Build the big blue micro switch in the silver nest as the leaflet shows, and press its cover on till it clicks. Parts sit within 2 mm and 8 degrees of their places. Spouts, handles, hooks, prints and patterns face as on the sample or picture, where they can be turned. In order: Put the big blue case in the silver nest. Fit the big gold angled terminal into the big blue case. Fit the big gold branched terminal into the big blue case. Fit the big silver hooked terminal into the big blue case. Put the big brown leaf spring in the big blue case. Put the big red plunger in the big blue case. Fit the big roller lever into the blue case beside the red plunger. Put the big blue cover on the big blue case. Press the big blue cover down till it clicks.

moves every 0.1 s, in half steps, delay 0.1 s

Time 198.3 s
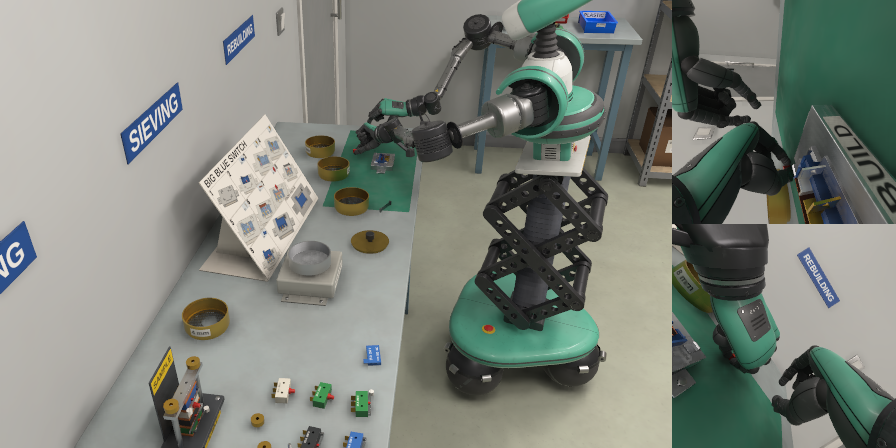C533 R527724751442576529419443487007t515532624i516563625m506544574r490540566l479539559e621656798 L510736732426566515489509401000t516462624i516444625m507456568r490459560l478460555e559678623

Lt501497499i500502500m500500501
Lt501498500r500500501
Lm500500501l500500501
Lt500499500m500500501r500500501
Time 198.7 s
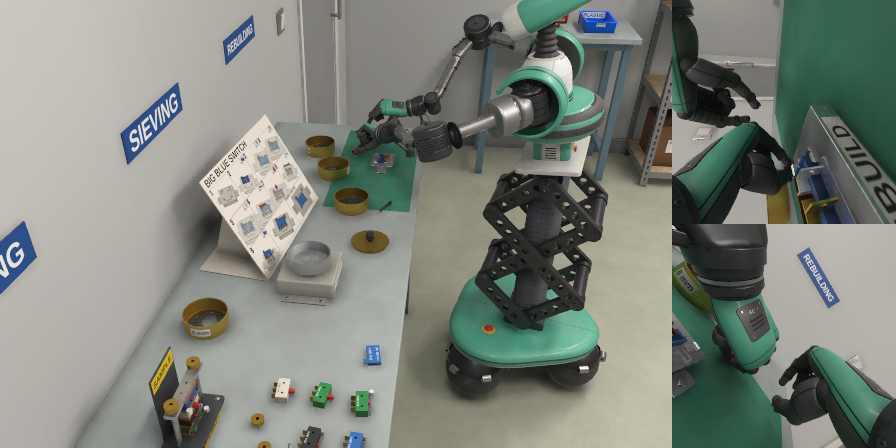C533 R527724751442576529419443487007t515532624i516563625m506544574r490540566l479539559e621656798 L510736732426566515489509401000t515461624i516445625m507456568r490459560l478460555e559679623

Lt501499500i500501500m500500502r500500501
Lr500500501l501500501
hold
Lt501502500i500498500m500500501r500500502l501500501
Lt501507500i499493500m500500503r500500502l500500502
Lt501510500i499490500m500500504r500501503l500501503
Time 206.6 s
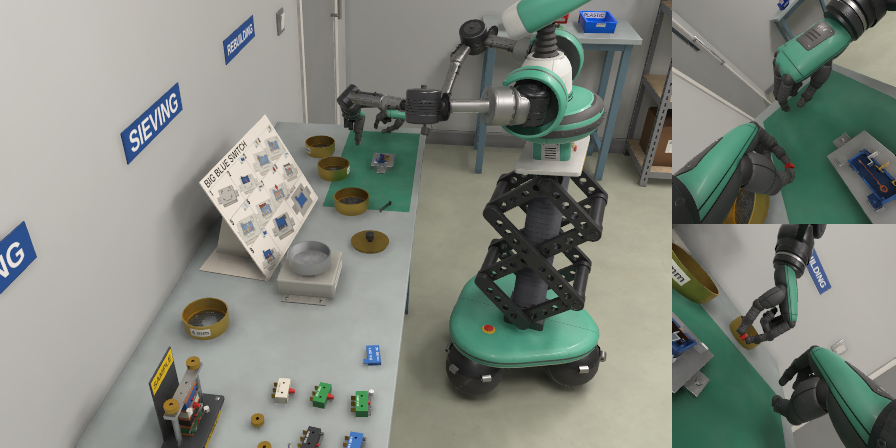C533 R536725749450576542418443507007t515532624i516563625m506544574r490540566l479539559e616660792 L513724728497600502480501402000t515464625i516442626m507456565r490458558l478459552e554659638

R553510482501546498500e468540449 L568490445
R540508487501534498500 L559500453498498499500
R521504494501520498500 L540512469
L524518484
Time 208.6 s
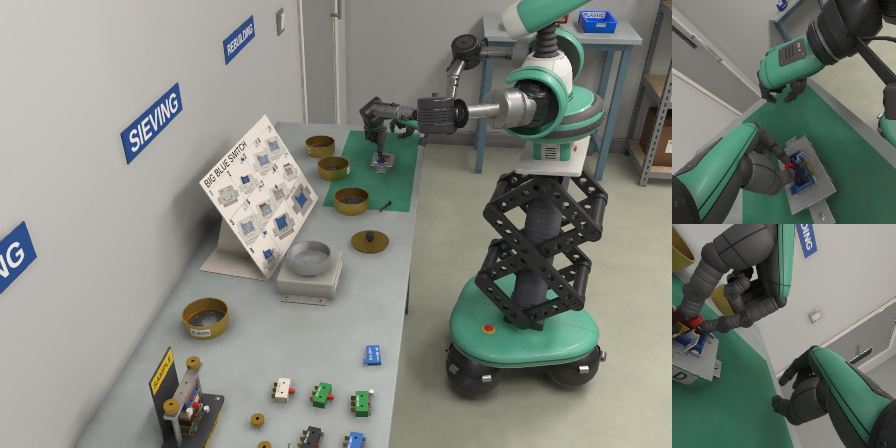C533 R548727745469576558425443535007t515532624i516563625m506544574r490540566l479539559e608668782 L530729713501600501484501401000t515464625i516442626m507456565r490458558l478459552e559658618

L500502500
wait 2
Lt501496499i501504499
Lt501500500i500501500
Lt500501500i500499500
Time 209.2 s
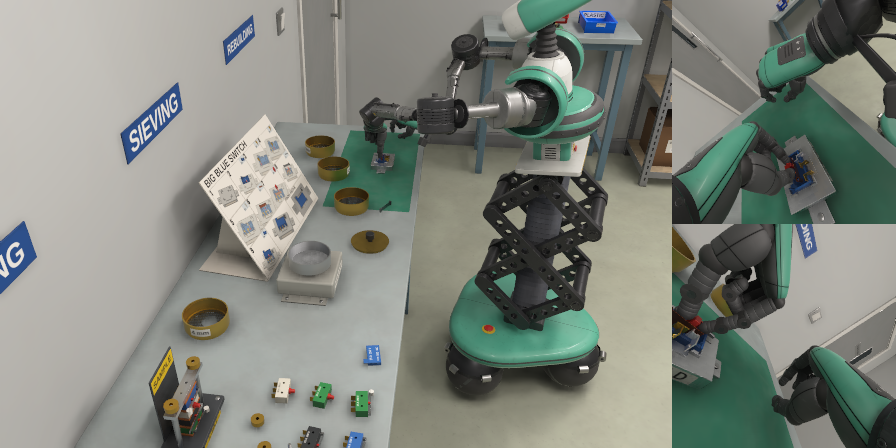C533 R548727745469576558425443535007t515532624i516563625m506544574r490540566l479539559e608668782 L530729713501600501484501401000t515464625i516442626m507456565r490458558l478459552e559658618

Lt500502500i500498500
Lt500502500i500497500
Lt500502500
Lt500502500i499497500
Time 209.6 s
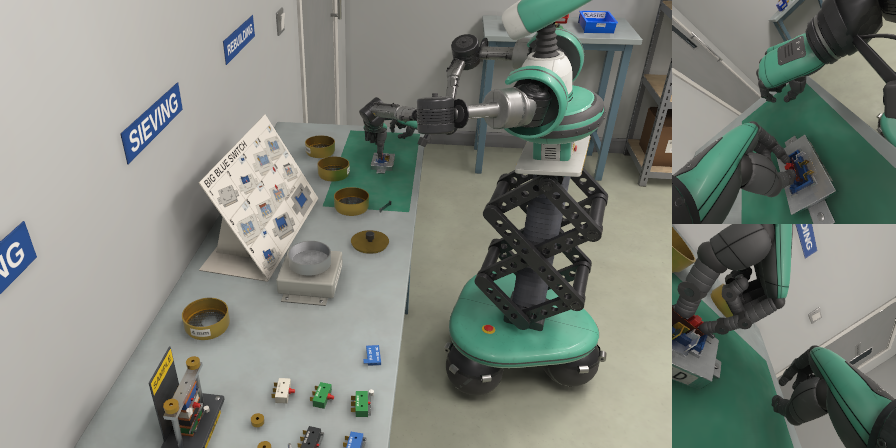C533 R548727745469576558425443535007t515532624i516563625m506544574r490540566l479539559e608668782 L530729713501600501484501401002t515466625i516441626m507456565r490458558l478459552e559658618

Lt500502500i499496500
L500494500t500503500
L500484500
L500476500
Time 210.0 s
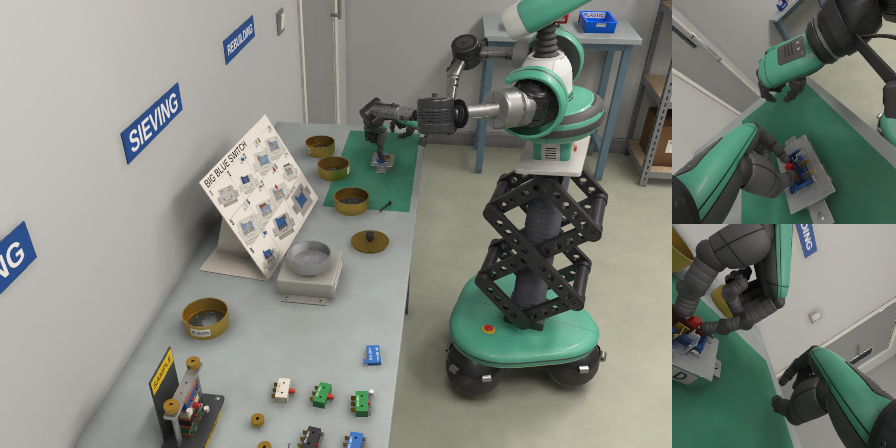C533 R548727745469576558425443535007t515532624i516563625m506544574r490540566l479539559e608668782 L530729713501600501484501401005t515467624i516439625m507456565r490458558l478459552e559658618

L500476500t501500500i500501500m500501503r500500502l500501501
L502482501t500499500i500502500m500502504l500500503
L502490501m499501507r500501506l501502505
Ll500501503
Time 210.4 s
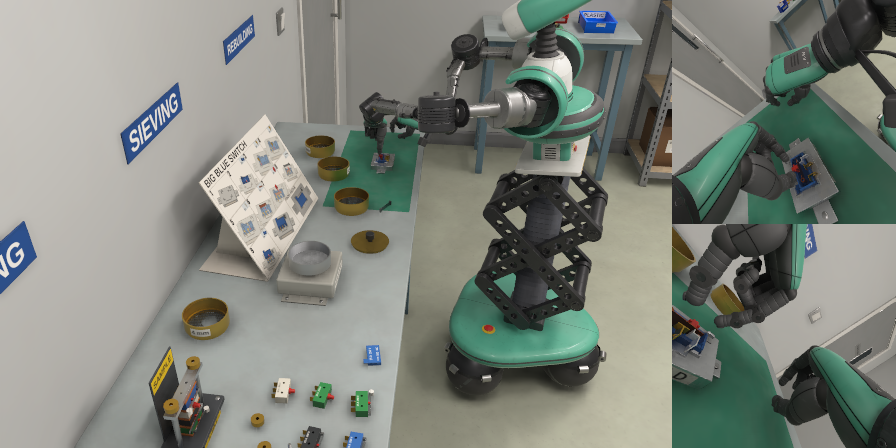C533 R548727745469576558425443535007t515532624i516563625m506544574r490540566l479539559e608668782 L530725713501600501484501401006t515468625i515438625m507457567r490458559l478459553e559657618

Lt500499500m500499504r500500503
Lr500500502l500500502
L501494490500498500500t500501500i500499500m500499502r500500502e505492491
R503498497 L501482472500494500500e512486476
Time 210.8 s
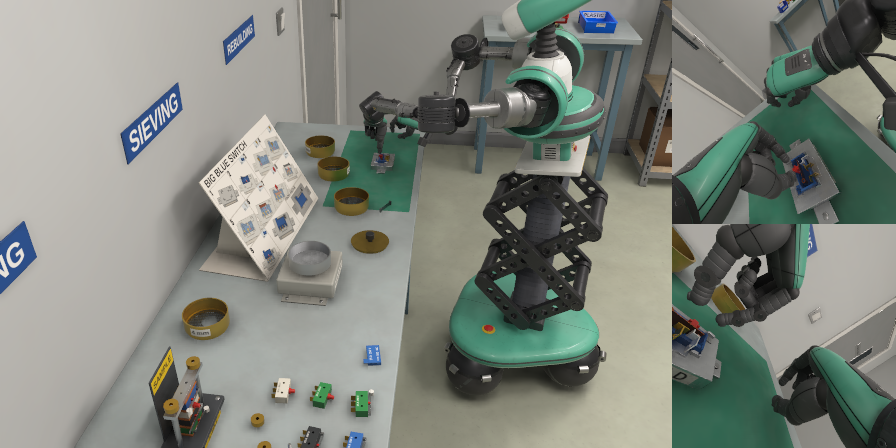C533 R548727745469576558425443535007t515532624i516563625m506544574r490540566l479539559e608668782 L530724713501600501484501401005t515467625i515439625m507457573r490459564l478460556e559657618

L502474446500482500500r500501501l501500502
L502478418503466500500r500501501
L505482402504456501500
L507488400506452500500
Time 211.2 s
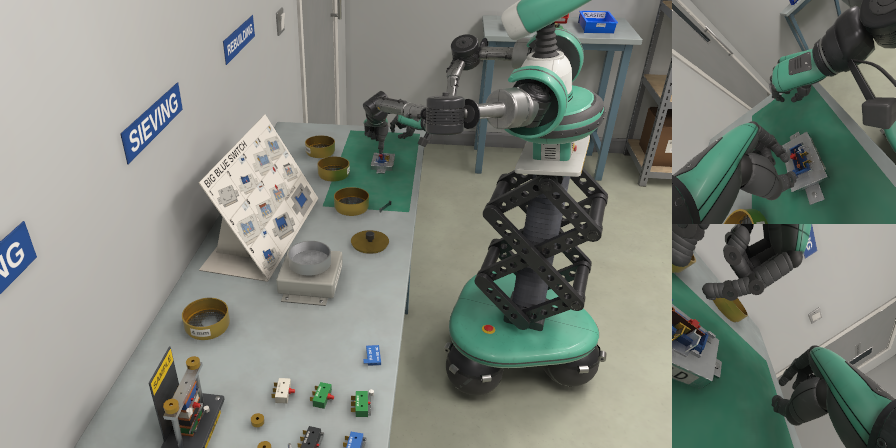C533 R548727745469576558425443535007t515532624i516563625m506544574r490540566l479539559e608669781 L530720703501600502497502400007t515469625i515438625m506456574r490460566l479460559e565655607

L508492404506450500500
L505496405504448501500
L505496405503448503500
L505498405503448503500
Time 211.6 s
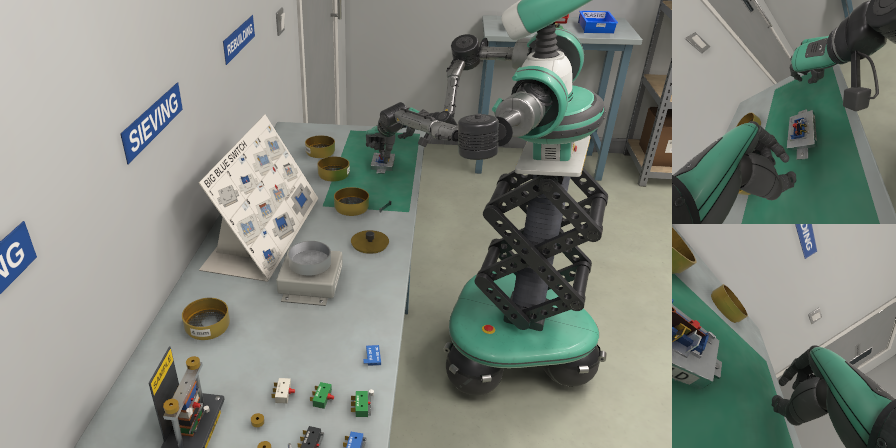C533 R548727745469576558425443535007t515532624i516563625m506544574r490540566l479539559e608669781 L531719683498600506533507406007t515469625i515438625m506456574r490460566l479460559e583661587

L504500403503448503500
L504502400503450503500
L505504399502452501500
L506508397500454503500
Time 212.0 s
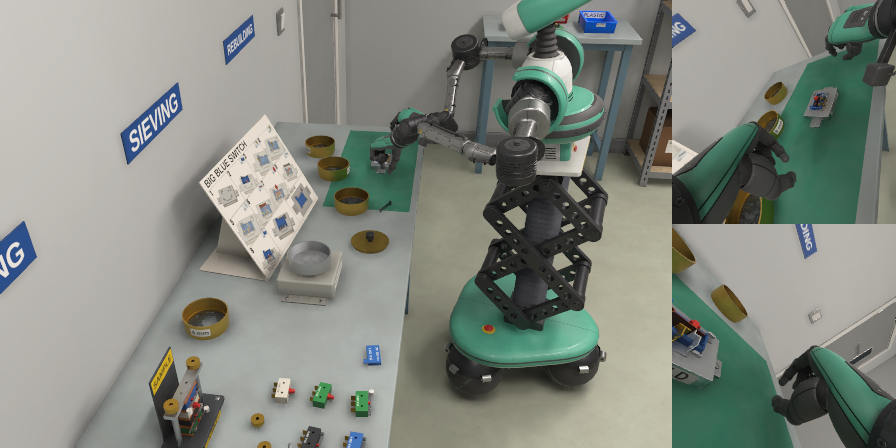C533 R548727745469576558425443535007t515532624i516563625m506544574r490540566l479539559e608669781 L532719663494599508565510425007t515469625i515438625m506456574r490460566l479460559e605672576

L505512405500464503500e590532493
L504516425499478502500
L501514453
L501508480
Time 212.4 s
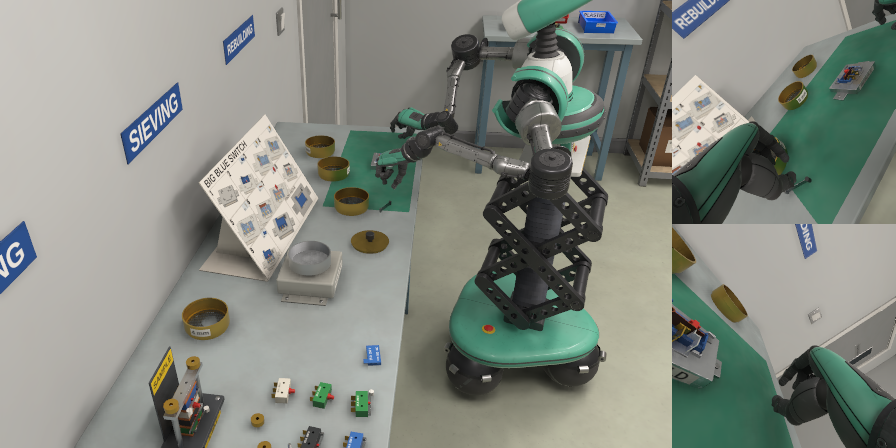C533 R548727745469576558425443535007t515532624i516563625m506544574r490540566l479539559e608669781 L533721643490599507582512444007t515469625i515438625m506456574r490460566l479460559e624679574

hold
L500500500500500500500
hold
hold
L493508496500496500500
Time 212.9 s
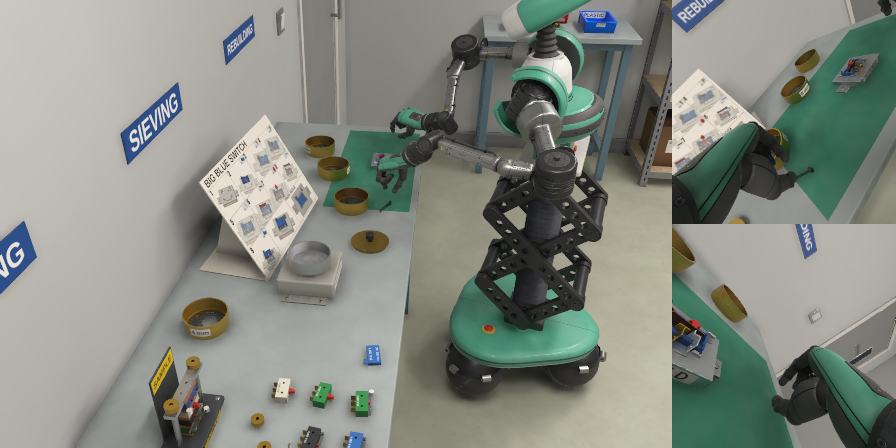C533 R548727745469576558425443535007t515532624i516563625m506544574r490540566l479539559e608669781 L533723641490599507583512445007t515469625i515438625m506456574r490460566l479460559e626679574

L485520490500492500500
L480536486500488500500
L480548483500488500500e489500501
L486546488e490506502
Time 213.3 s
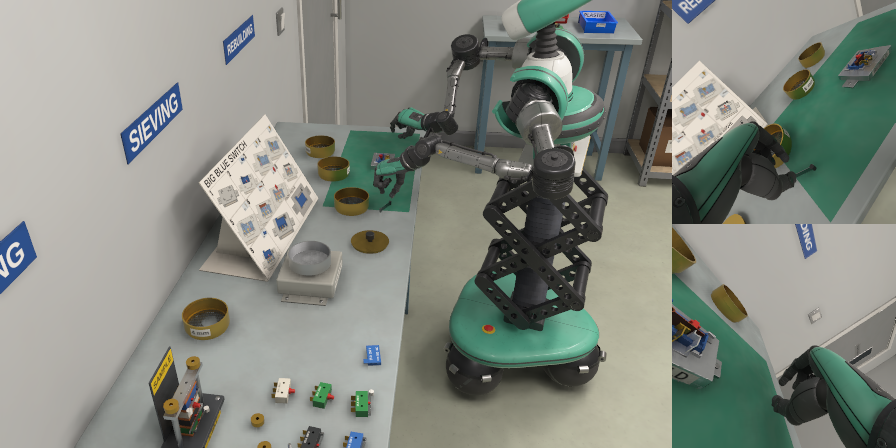C533 R548727745469576558425443535007t515532624i516563625m506544574r490540566l479539559e608669781 L530727639490599506585512449007t515469625i515438625m506456574r490460566l479460559e624678574

L494536495
L500522500
L502512501
hold
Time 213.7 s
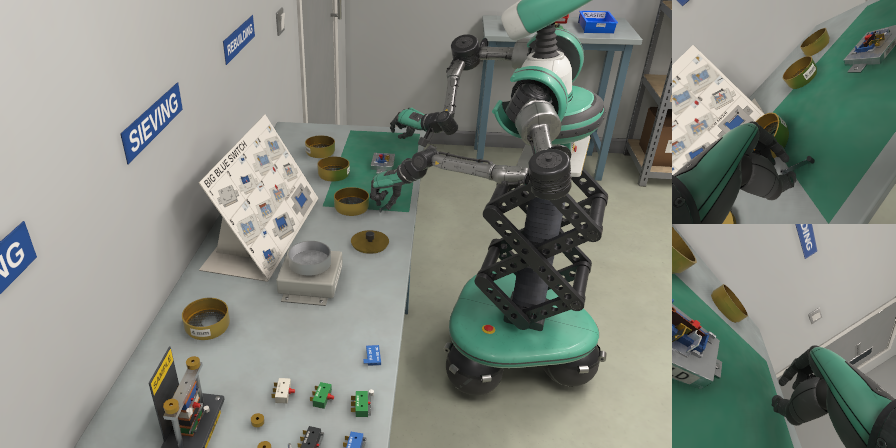C533 R548727745469576558425443535007t515532624i516563625m506544574r490540566l479539559e608669781 L528735637490599506587512452007t515469625i515438625m506456574r490460566l479460560e623679574

hold
hold
L500504500
L500508500
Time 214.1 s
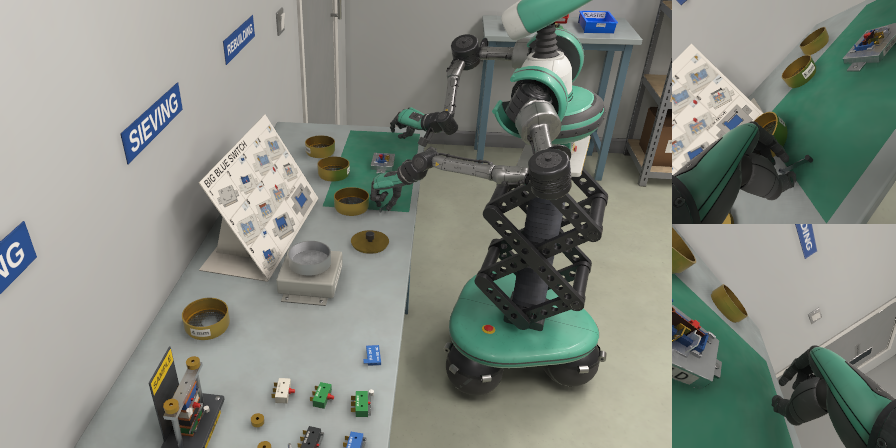C533 R548727745469576558425443535007t515532624i516563625m506544574r490540566l479539559e608669781 L528735638490599506587512452007t515469625i515438625m506456574r490460566l479460560e623679574

hold
hold
hold
L497502497
L495500496t500497500i500503500
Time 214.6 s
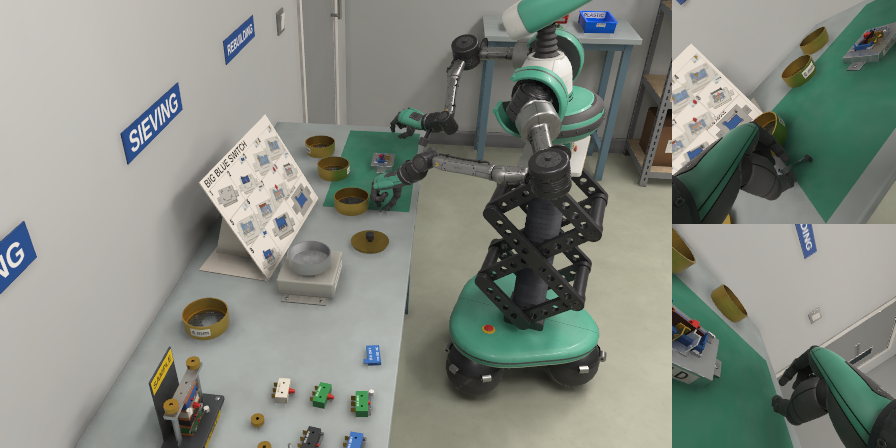C533 R548727745469576558425443535007t515532624i516563625m506544574r490540566l479539559e608669781 L528736637490599506587512452006t515468624i515438625m506456574r490460566l479460560e622679574

Lt500495500i501505500
R500500500 Li500505500
Lt500495500i501505500
Lt499495500i500505500
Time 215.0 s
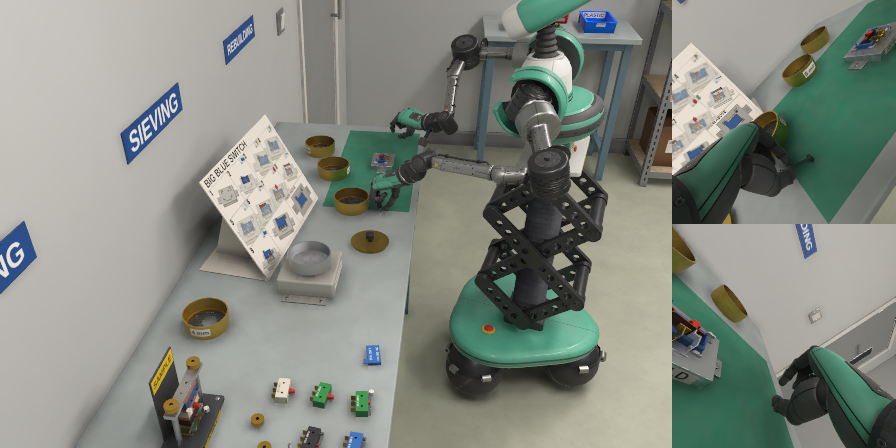C533 R548727745469576558425443535007t515532624i516563625m506544574r490540566l479539559e608669781 L528736637490599506587512452000t515464624i516442626m506456574r490460566l479460560e622678574

Lt500495500i501505500
L500498500t500495500i501505500
L500494500t501496499i501505499
L500492500t501493497i501509497m500500498r500500498l500500498
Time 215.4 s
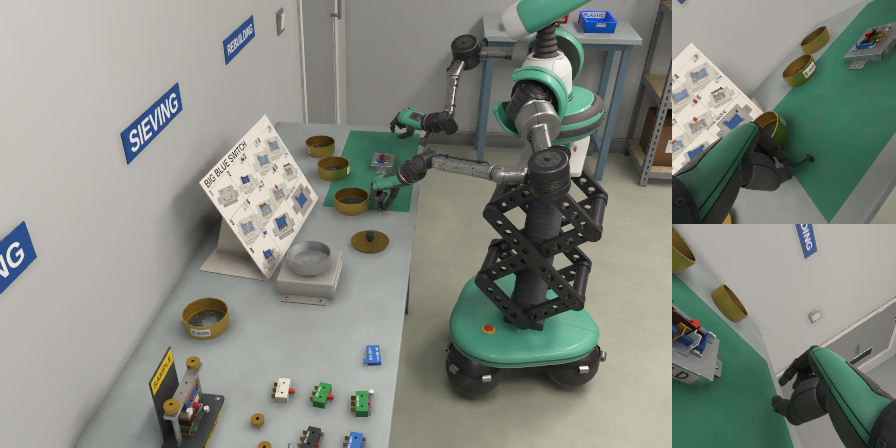C533 R548727745469576558425443535007t515532624i516563625m506544574r490540566l479539559e608669781 L528736637490599506587512452000t515460625i517446626m506456574r490460566l479460560e622678574

L500486500t501491496i501509496m500500497r500500497
L502482501t501487496m500500497l501500497
L502476501t501487497m500500497r500500497
L500470500m500500497r500500497l501500498
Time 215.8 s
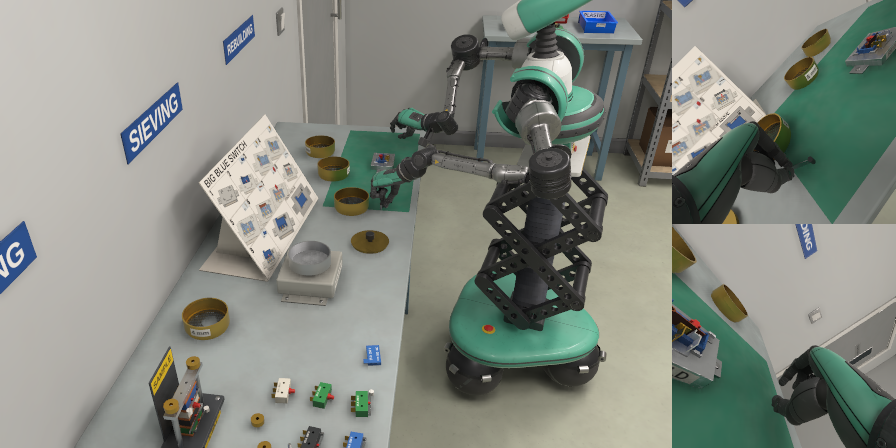C533 R548727745469576558425443535007t515532624i516563625m506544574r490540566l479539559e608669781 L528733637490599506587512452000t515461625i517451625m506456571r490460563l479460557e623678574

L500466500m500500497r500500497l500500498
L500468500e502504501
L500478500m500500497r500500497l500500498e502506501
hold
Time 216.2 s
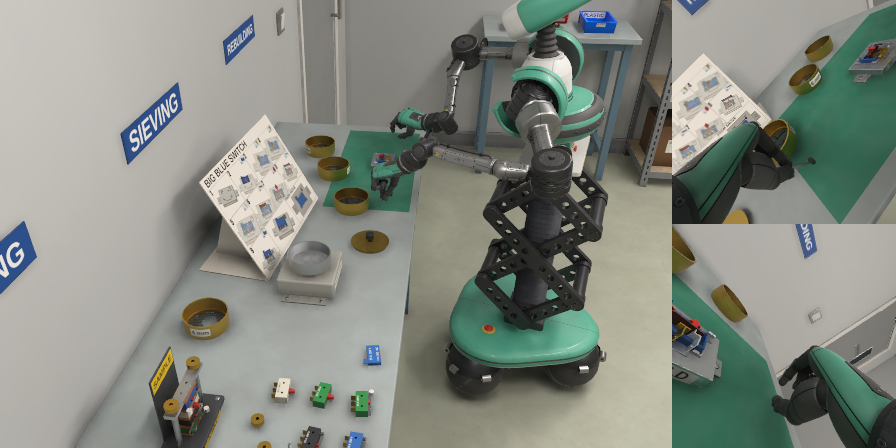C533 R548727745469576558425443535007t515532624i516563625m506544574r490540566l479539559e608669781 L528726637489599506587512452000t515461626i517450625m506456568r491460560l479460555e623678574

Lm500500497r500499497l500499498
hold
L500498500t502487495m500499498l500499498
L500486500m500499498r499499499
L500468503
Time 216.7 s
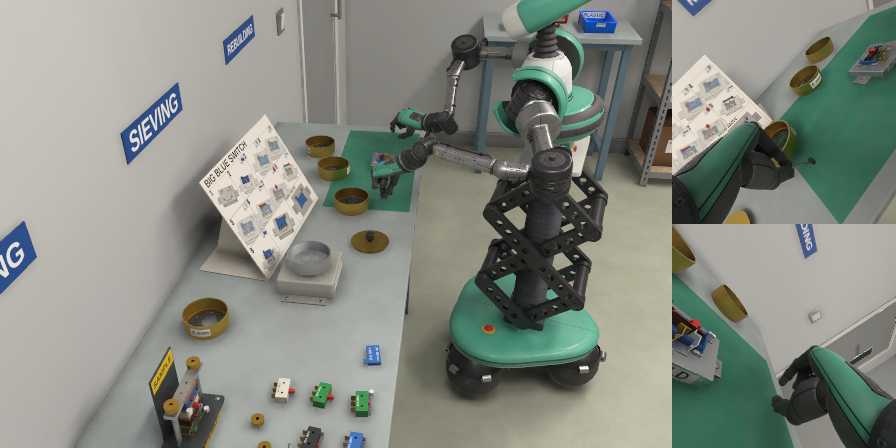C533 R548727745469576558425443535007t515532624i516563625m506544574r490540566l479539559e608669781 L528726637490599506587512452000t515461625i517450625m506456564r491459557l479459552e623679574

L499450510
L500436518500498500500i501505498r500498499l500499500e483500501
L500424534500496500500e470496501
L498418551500494500500e451486502
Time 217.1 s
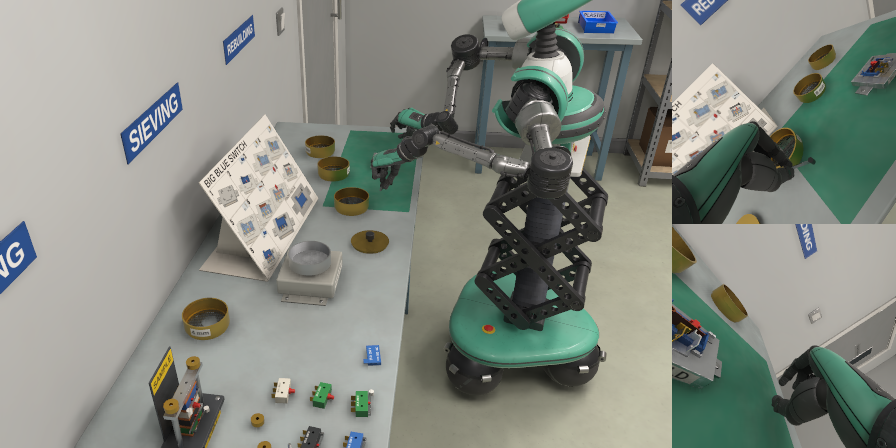C533 R548727745469576558425443535007t515532624i516563625m506544574r490540566l479539559e608669781 L528716639489599506587512452000t515461625i517450625m506455563r490458556l478459551e622678574

L497422568500488500500e428472507
L499432581500484500500
L500446589500482500500
L500458595500482500500
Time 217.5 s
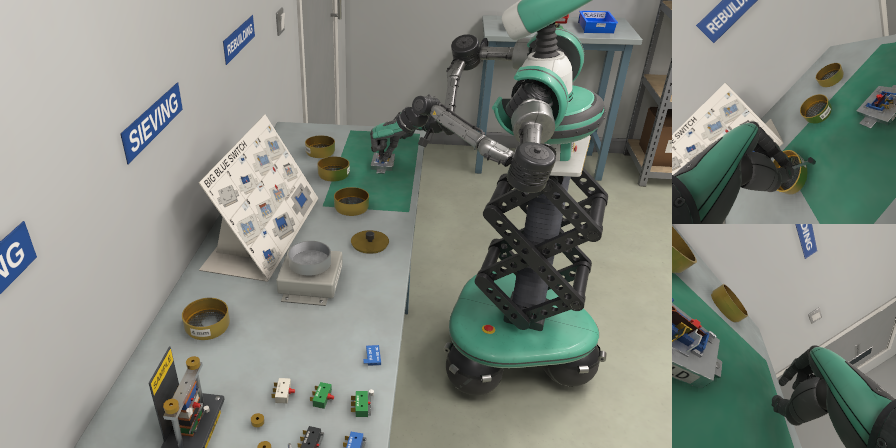C533 R548728745469576558425443535007t515532624i516563625m506544574r490540566l479539559e608669781 L528701652489599505591512459000t515461625i517450625m506455563r490457556l478458551e608673575

L499472599501480498500
L499482602501480498500
L499494602500478500500
L501504603502478501500e406438582
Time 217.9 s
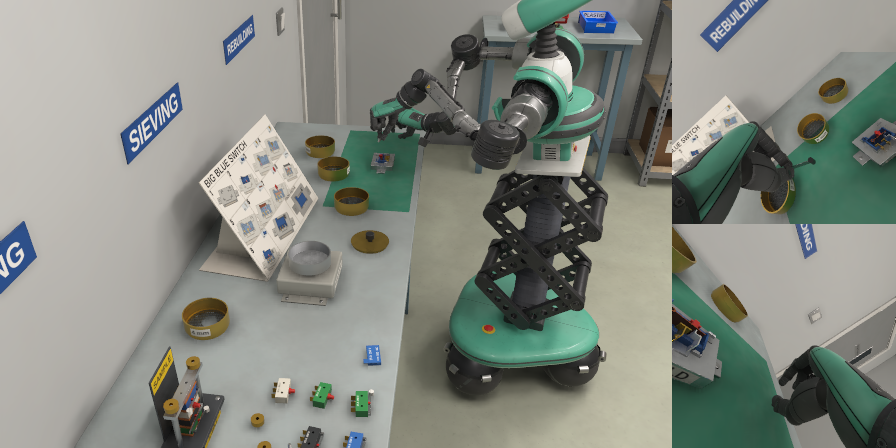C533 R548727745469576558425443535007t515532624i516563625m506544574r490540566l479539559e608669781 L527694672489599503595512473000t515461625i517450625m506455563r490457556l478458551e587661584

L501516603503480500500e414442595
L500528598501480498500t503486496e423452602
L501546593500482500500
L501560585500486500500
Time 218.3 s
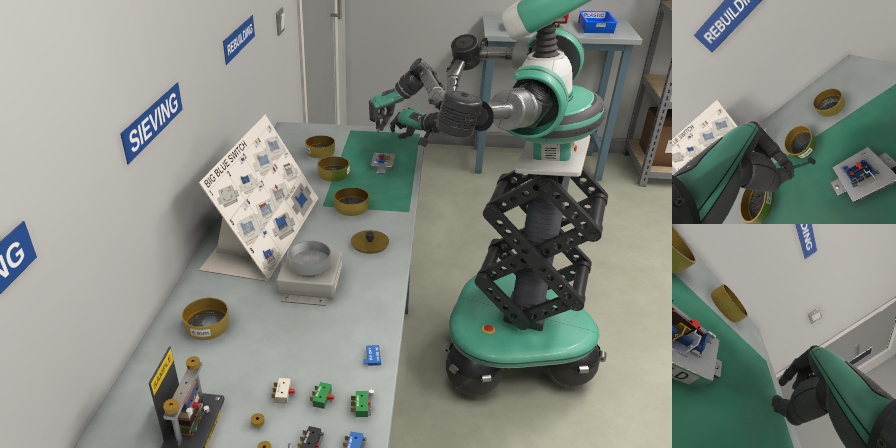C533 R548727745469576558425443535007t515532624i516563625m506544574r490540566l479539559e608669781 L527697693488599501599512488000t515461625i517450625m506455563r490457556l478458551e568649604

L501574572500490500500
L501582557
L503580537503498500500e478524550
L503572521e487522531
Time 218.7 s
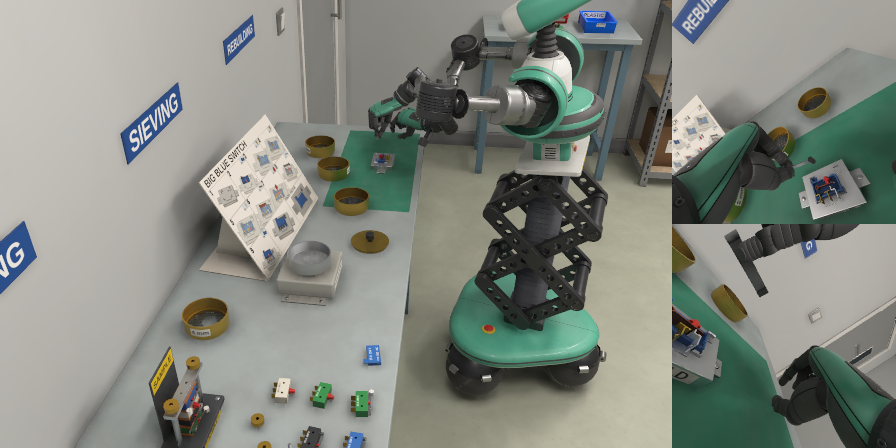C533 R548727745469576558425443535007t515532624i516563625m506544574r490540566l479539559e608669781 L527711708488599500599512496000t515460625i517450625m506455563r490457556l478458551e558650623

L502556510
L502542504
L500520500
hold
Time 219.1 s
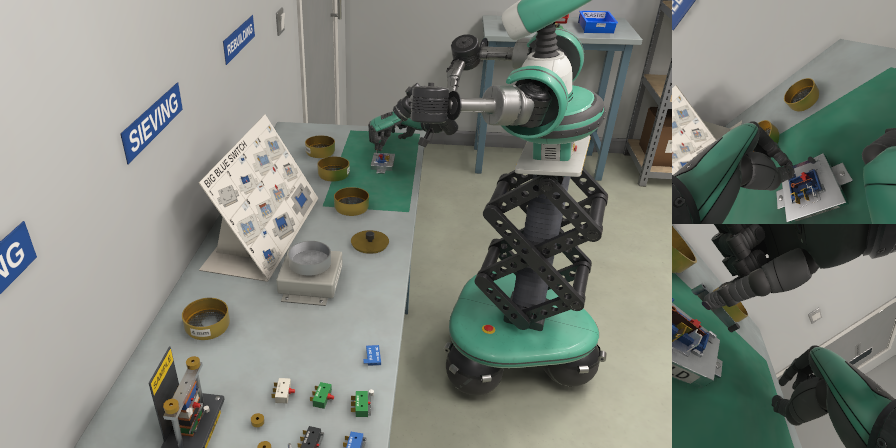C533 R548727745469576558425443535007t515532624i516563625m506544574r490540566l479539559e608669781 L527724711488599501599512496000t515460625i517450625m506455563r490457556l478458551e556655628

hold
hold
L497500497501498493500
L494504495503496484500
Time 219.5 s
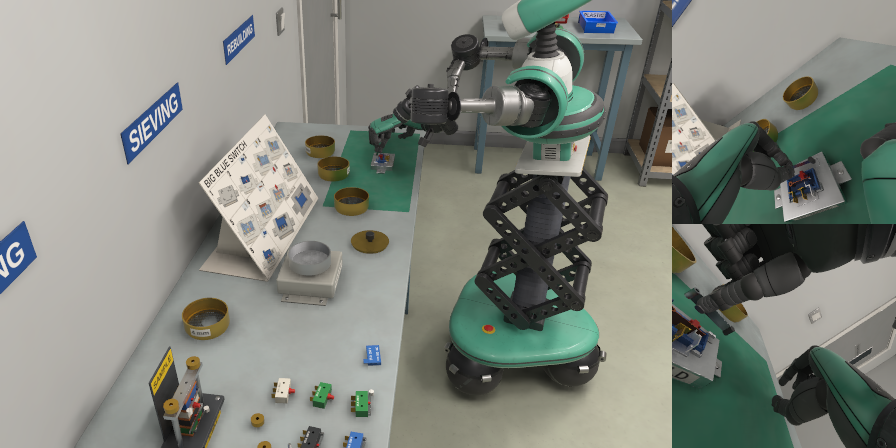C533 R548727745469576558425443535007t515532624i516563625m506544574r490540566l479539559e608669781 L527725711488599501599512496000t515460625i517450625m506455563r490457556l478458551e556655628

L490506494504496480500
L492506493503496481500
L495506496500498487500
L498508499
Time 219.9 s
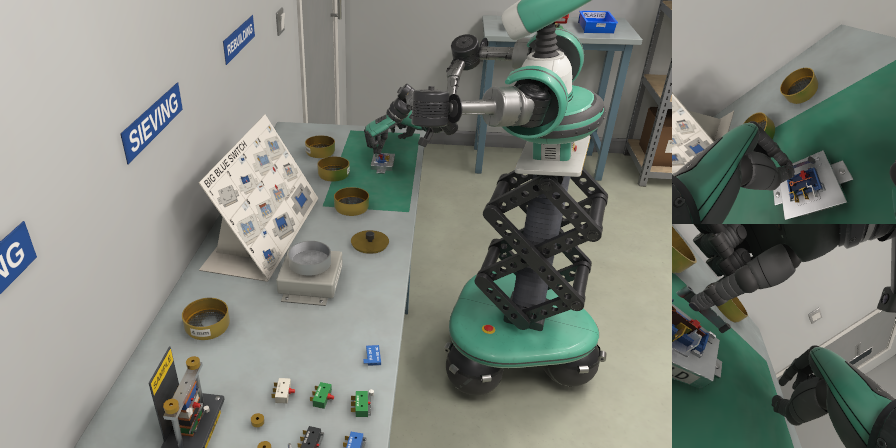C533 R548727745469576558425443535007t515532624i516563625m506544574r490540566l479539559e608669781 L526726710502600503600499499000t515460625i517450625m506455563r490457556l478458551e557656626

hold
hold
hold
L503502500502500501500
L504506501
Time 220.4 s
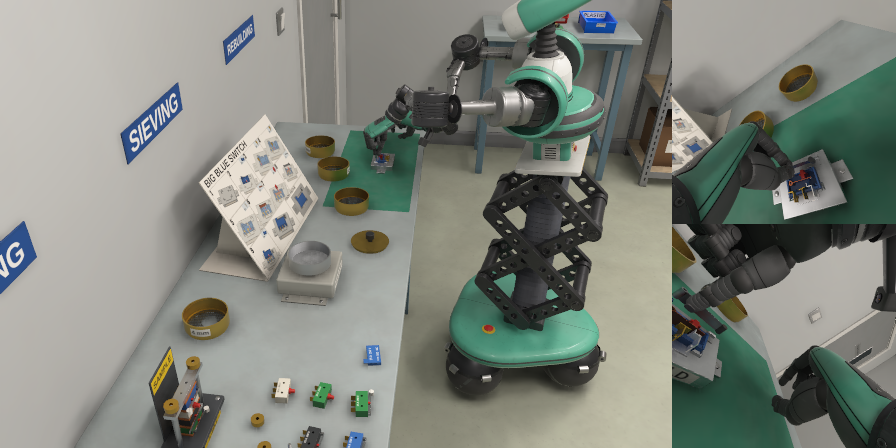C533 R548727745469576558425443535007t515532624i516563625m506544574r490540566l479539559e608669781 L526727710503600502600497499000t515460625i517450625m506455563r490457556l478458551e557656626

hold
L499502502
L498500499
hold
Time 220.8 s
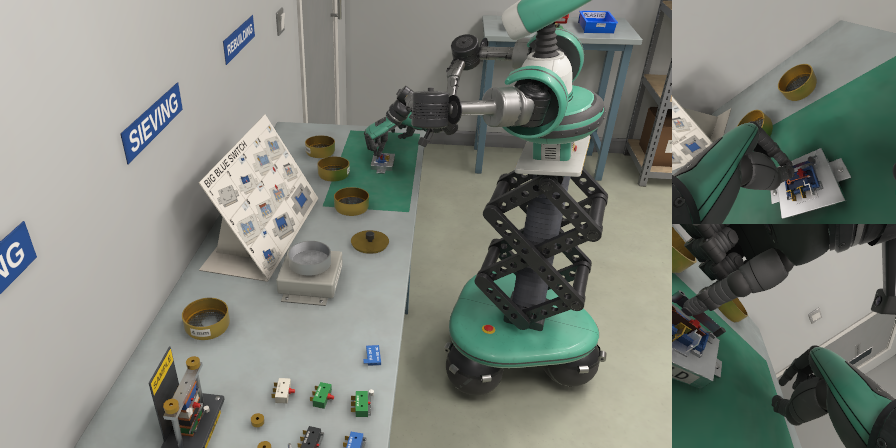C533 R548727745469576558425443535007t515532624i516563625m506544574r490540566l479539559e608669781 L526728710502600503600498499000t515460625i517450625m506455563r490457556l478458551e556657626

L504500498
hold
L502502501
L500502503
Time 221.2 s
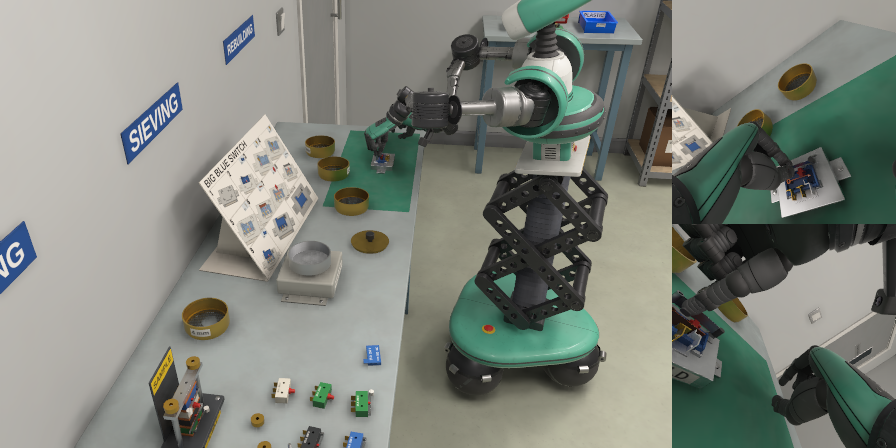C533 R548727745469576558425443535007t515532624i516563625m506544574r490540566l479539559e608669781 L527728710502600503600498499000t515460625i517450625m506455563r490457556l478458551e556657626

hold
L499500502
L500502500
L500504500
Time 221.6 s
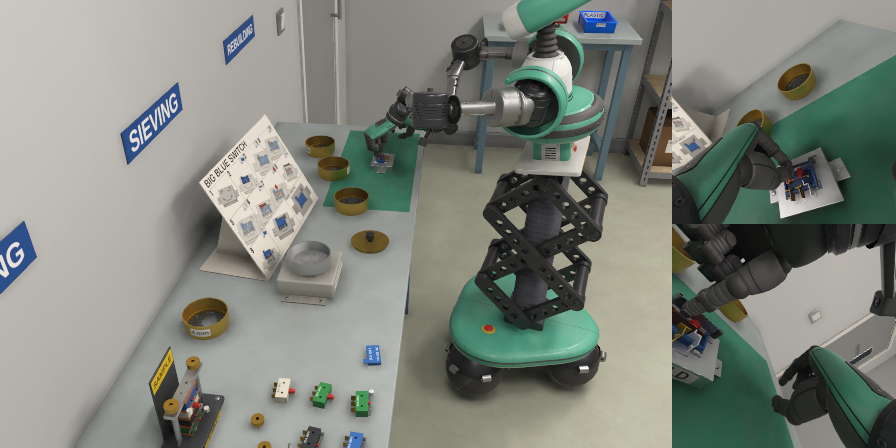C533 R548727745469576558425443535007t515532624i516563625m506544574r490540566l479539559e608669781 L526728710502600503600498499000t515460625i517450625m506455563r490457556l478458551e556657626

L501506498
hold
L501502498
hold
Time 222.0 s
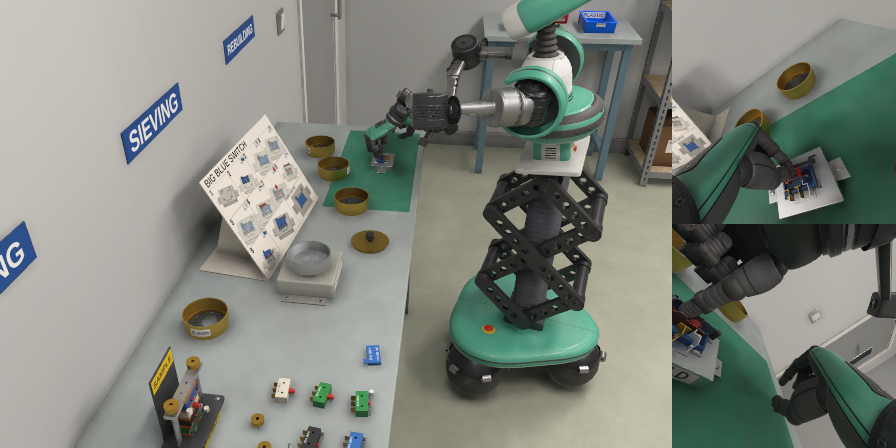C533 R548727745469576558425443535007t515532624i516563625m506544574r490540566l479539559e608669781 L526729710502600503600498499000t515460625i517450625m506455563r490457556l478458551e556658626

hold
L500500500t501493498i500503499
Lt500501500i500499500
hold
L500500500t500501500i500498501
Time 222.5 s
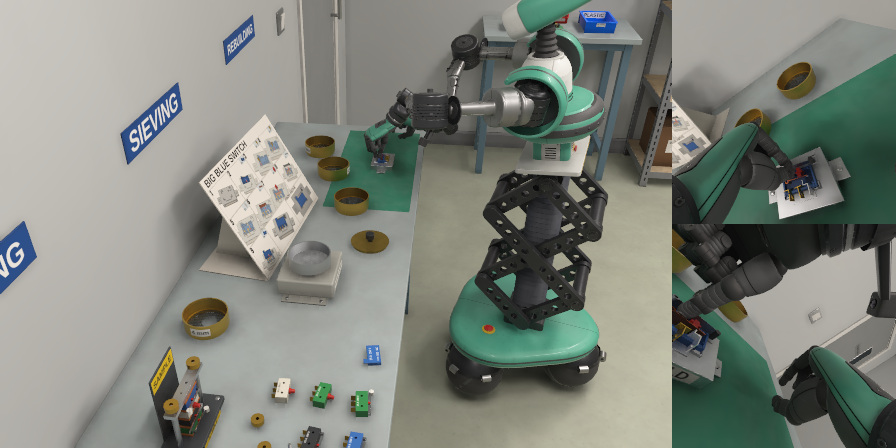C533 R548727745469576558425443535007t515532624i516563625m506544574r490540566l479539559e608669781 L526729710502600503600498499000t515462625i517449625m506455563r490457556l478458551e556658626

Lt500501500i499497501
Lt500502499i499496501
Lt501505499i499492500m500501504r500501504l500502502
Lt500505499i499494500m500501506l500501503
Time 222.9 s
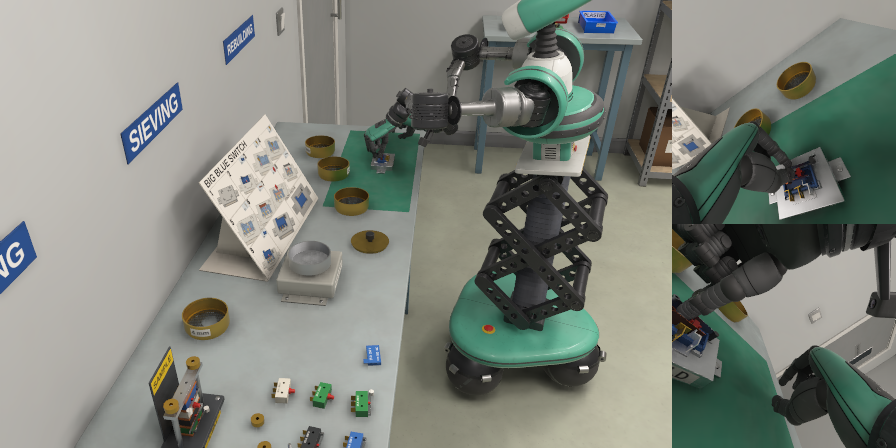C533 R548727745469576558425443535007t515532624i516563625m506544574r490540566l479539559e608669781 L526730710502600503600498499000t515463625i516447626m506455563r490457556l478458551e556658626

Lt500503500i500497500m500500506r500503504l501502506
Lt500502500m500500502r500501505
Lm500500502r500501505l500500503
L500500500i500501499m500500502r500500504l500500502
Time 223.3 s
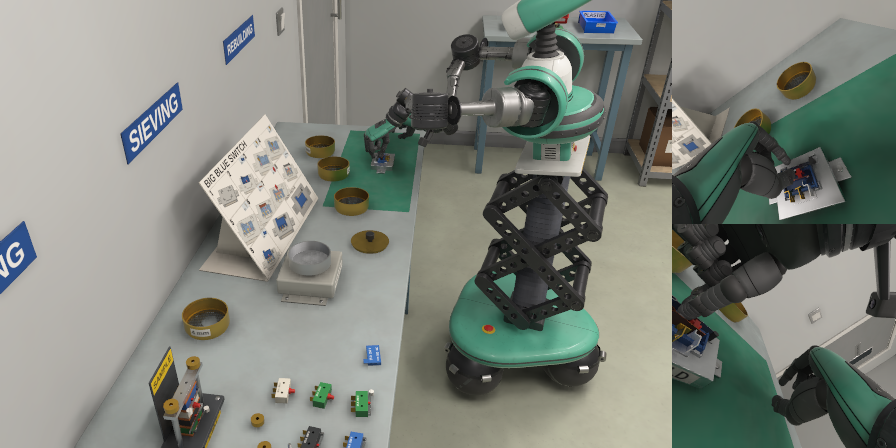C533 R548727745469576558425443535007t515532624i516563625m506544574r490540566l479539559e608669781 L526730710502600503600498499001t515465624i516443626m506456569r490460562l479461557e556658626

Ll500500502
Lm500500502r500500502
Lm500500502
Lm500500502
Lt500502501m500500502
L500498500
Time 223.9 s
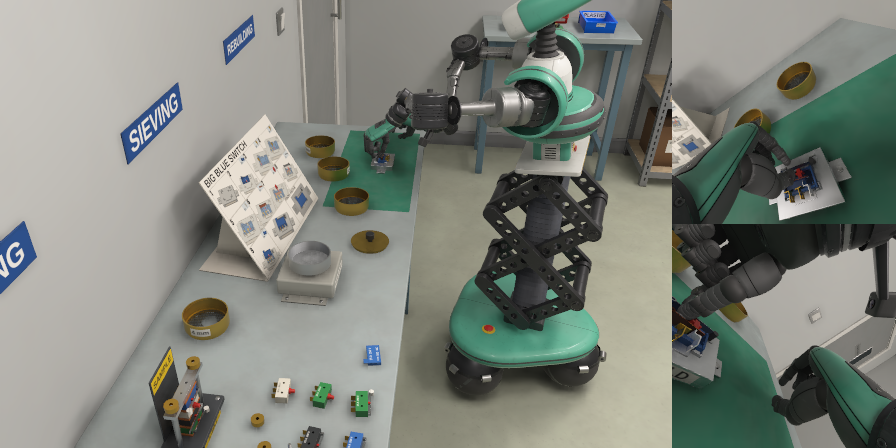C533 R548727745469576558425443535007t515532624i516563625m506544574r490540566l479539559e608669781 L526730710502600503600498499001t515465624i516444625m506456572r490460566l478460559e556658626

L499496502m500501501
L499494502
L500490500
L500484500t500499500e501488498
